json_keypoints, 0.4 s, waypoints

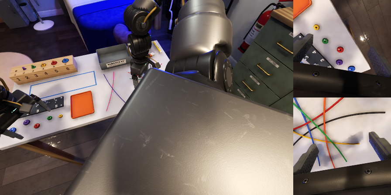R 305 -462 37, 0 0 -100, -4 100 0, 102. L 540 -60 94, 0 0 -100, 0 100 0, 110. Camera 81 -64 553, 24 -50 -83, -90 -44 0
{"right": {"points": [305.6, -461.7, 157.4, 308.0, -522.5, 37.3, 302.9, -400.8, 37.4]}, "left": {"points": [539.8, -60.5, 214.3, 539.8, 4.6, 94.4, 539.9, -125.4, 94.3]}}

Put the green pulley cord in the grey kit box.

{"right": {"points": [335.3, -471.8, 153.4, 342.4, -500.9, 33.3, 327.5, -442.5, 33.4]}, "left": {"points": [540.2, -60.3, 214.4, 540.1, 4.8, 94.5, 540.2, -125.2, 94.3]}}
